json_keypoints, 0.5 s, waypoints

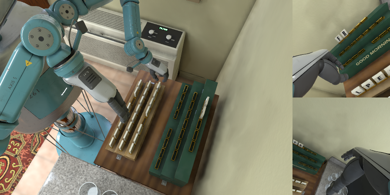R 466 38 636, 0 0 -100, 100 0 0, 96, tips 15 -12 123, 21 106 124, 4 106 125. L 400 393 217, 12 4 -99, -94 -32 -13, 8, tips 16 -31 124, 15 -64 125, 7 -44 74. Base. Camera 699 -92 1148, -28 35 -89, 80 60 -2
{"right": {"points": [466.4, 37.7, 756.0, 408.3, 37.9, 636.0, 524.3, 37.8, 636.0], "thumb": [15.0, -12.0, 123.1], "index": [21.2, 105.6, 124.3], "middle": [4.0, 106.3, 125.3]}, "left": {"points": [385.4, 388.0, 336.1, 386.5, 388.5, 215.2, 412.9, 397.5, 218.8], "thumb": [15.6, -30.6, 124.0], "index": [15.4, -63.7, 125.2], "middle": [6.6, -43.6, 74.4]}, "base": [0.0, 0.0, 0.000]}

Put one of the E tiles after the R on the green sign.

{"right": {"points": [466.4, 37.8, 756.0, 408.4, 37.9, 636.0, 524.4, 37.8, 636.0]}, "left": {"points": [311.5, 398.4, 237.2, 312.8, 398.5, 116.4, 338.8, 407.6, 119.9], "thumb": [15.7, -30.4, 124.1], "index": [15.0, -62.7, 125.1], "middle": [6.5, -43.7, 74.6]}, "base": [-0.4, -0.3, 0.000]}
